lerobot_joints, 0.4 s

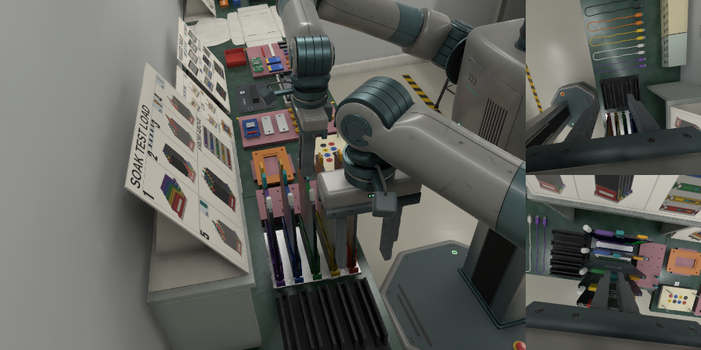R joints 116 13 -96 98 110 -86 86, 554 25 293, 8 -1 -100, -6 -100 0, 15. L joints 120 53 -94 103 -67 105 -41, 542 325 355, 0 0 -100, 100 -6 0, 60. Torso joints 624. Camera 720 712 893, -8 -75 -65, -97 20 -11
{"right_j1.pos": 116.5, "right_j2.pos": 13.2, "right_j3.pos": -96.4, "right_j4.pos": 97.5, "right_j5.pos": 110.5, "right_j6.pos": -86.4, "right_j7.pos": 86.0, "right_grip.pos": 12, "left_j1.pos": 120.1, "left_j2.pos": 52.7, "left_j3.pos": -93.6, "left_j4.pos": 102.7, "left_j5.pos": -67.4, "left_j6.pos": 105.5, "left_j7.pos": -40.7, "left_grip.pos": 47, "t1.pos": 624.1}

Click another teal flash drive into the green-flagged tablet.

{"right_j1.pos": 115.0, "right_j2.pos": 13.3, "right_j3.pos": -97.2, "right_j4.pos": 98.7, "right_j5.pos": 108.9, "right_j6.pos": -85.1, "right_j7.pos": 86.9, "right_grip.pos": 0, "left_j1.pos": 120.1, "left_j2.pos": 52.6, "left_j3.pos": -93.6, "left_j4.pos": 102.5, "left_j5.pos": -67.4, "left_j6.pos": 105.5, "left_j7.pos": -40.8, "left_grip.pos": 47, "t1.pos": 624.1}
